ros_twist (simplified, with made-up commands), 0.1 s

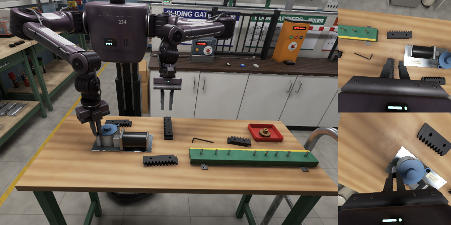R 511 -31 79, 0 0 -100, -65 76 0, 9. L 452 250 168, 37 0 -93, 0 -100 0, 22. Base. Camera 1147 228 587, -84 4 -54, 2 100 5

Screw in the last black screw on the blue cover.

right_twist: {linear: {x: 0.000, y: 0.000, z: 0.000}, angular: {x: -0.01, y: 0.00, z: -0.02}}
right_gripper: {position: 0.024}
left_twist: {linear: {x: 0.006, y: 0.058, z: -0.025}, angular: {x: -0.12, y: 0.07, z: 0.35}}
left_gripper: {position: 0.022}
cmd_vel: {linear: {x: 0.000, y: 0.000}, angular: {z: 0.00}}
